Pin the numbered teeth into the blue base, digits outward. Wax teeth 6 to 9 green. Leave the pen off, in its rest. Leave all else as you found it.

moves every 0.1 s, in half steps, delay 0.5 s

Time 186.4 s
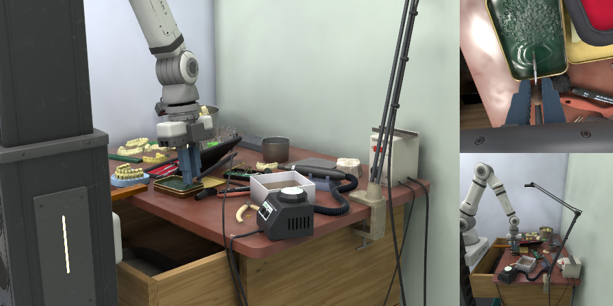C516 R480613583511599488576500565012e437475562

R401490558494500496500
R395498558496500496500
R395500558496500498500
R397502558496500498500
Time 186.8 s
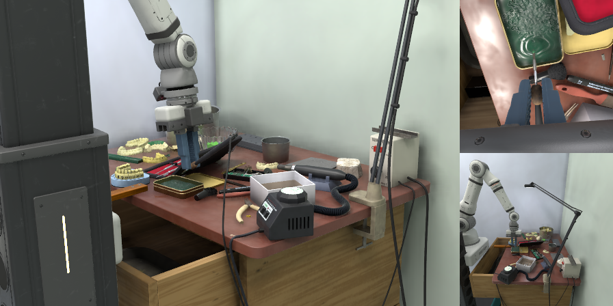C516 R479603584511599488576500565012e430470556

R403502558496500498500
R413504550496500498500
R439510535
R464516521
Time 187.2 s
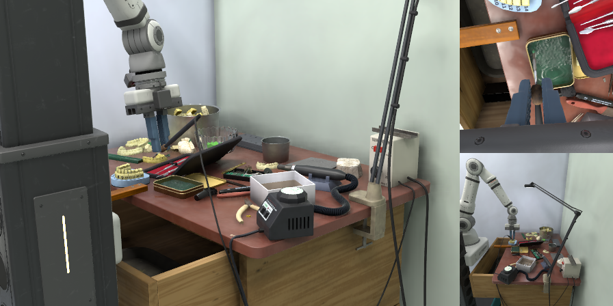C516 R461598594514598485576500565012e419468557

R484512510
hold
hold
R502500500
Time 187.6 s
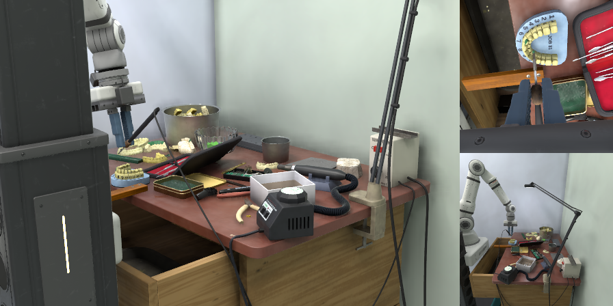C516 R439599606516597481576500565012e411468564

hold
hold
hold
hold
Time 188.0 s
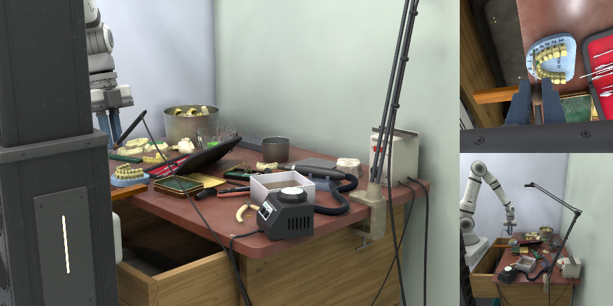C516 R436600608516597482576500565012e411469566

hold
hold
R512506490
R526512480
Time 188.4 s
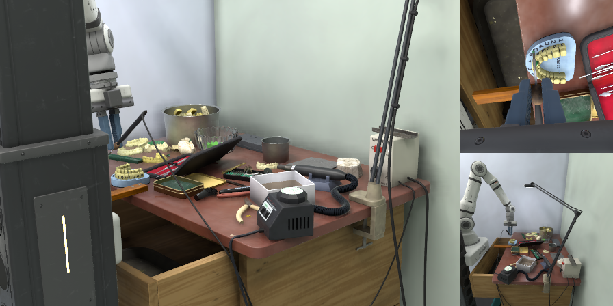C516 R436601608516597482576500565012e411469566

R535518469
R535520469
R524518480
R508516492
R498510500
